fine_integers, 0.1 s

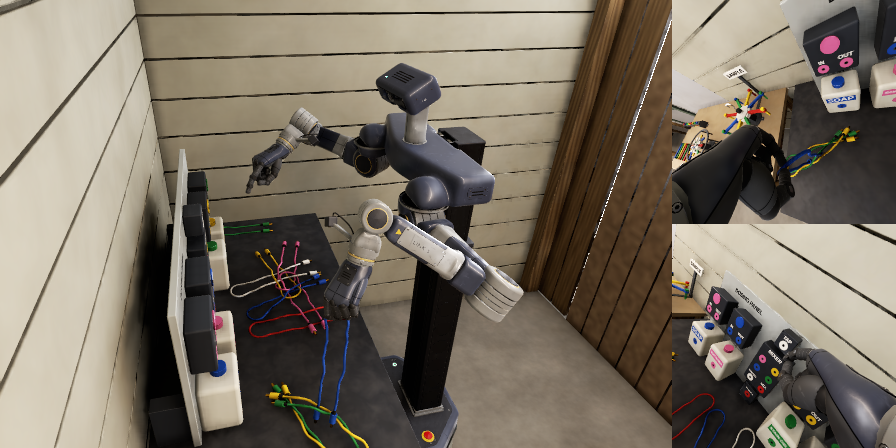R 454 -86 388, 21 21 -96, 89 37 27, 0, tips 33 78 95, 29 110 121, 6 41 64, -10 38 59, -22 37 54. L 345 422 316, -15 -10 -98, -79 -58 18, 0, tips 18 -37 106, 19 -55 108, 6 -44 65, -10 -42 57, -22 -41 52. Base. Camera 567 1184 1014, -22 -83 -51, -97 24 2
45447,-8578,38849,16656,25531,4468,0,3264,7830,9454,2877,11000,12114,569,4061,6371,-977,3789,5874,-2209,3727,5430,34542,42169,31606,26593,-13504,-1265,0,1785,-3730,10637,1913,-5475,10776,644,-4427,6473,-1009,-4206,5736,-2153,-4115,5239,0,0,0

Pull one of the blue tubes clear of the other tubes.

45585,-4057,36095,16366,25612,4524,0,3255,7864,9487,2873,10995,12118,572,4063,6361,-979,3794,5867,-2195,3729,5418,34572,42165,31603,26585,-13504,-1261,0,1825,-4170,10407,1954,-5070,10524,644,-4386,6476,-1023,-4225,5703,-2078,-4026,5317,-2,0,1
